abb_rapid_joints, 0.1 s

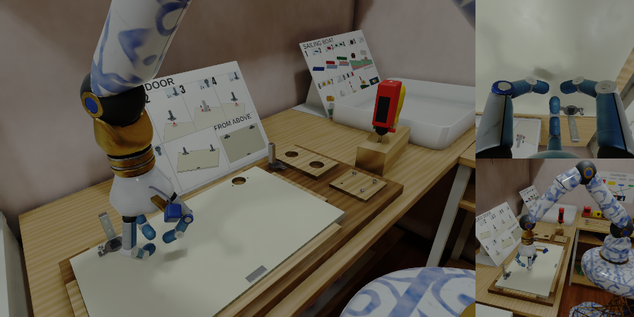R joints -12 36 9 103 -8 41 -37, 507 156 78, 2 1 -100, 46 89 1, 20, tips 0 -18 132, 16 9 132, -16 9 133. Torso joints 516. Base. Camera 136 256 416, 69 -54 -48, -65 -76 -9
MoveAbsJ [-12.1,36.3,9.2,102.6,-8.5,40.7,-36.9], vmax, fine, tool0;
g_MoveTo 20.3;
Set_thumb [0.0,-18.2,132.4];
Set_index [15.9,8.7,132.4];
Set_middle [-15.7,9.0,132.6];
Set_torso [516.1];
Set_base [0.0,0.0,0.0];

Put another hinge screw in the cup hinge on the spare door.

MoveAbsJ [-6.2,32.5,8.9,110.0,-8.2,37.6,-41.1], vmax, fine, tool0;
g_MoveTo 20.0;
Set_thumb [0.0,-18.3,132.5];
Set_index [16.4,9.3,132.3];
Set_middle [-15.5,8.7,132.5];
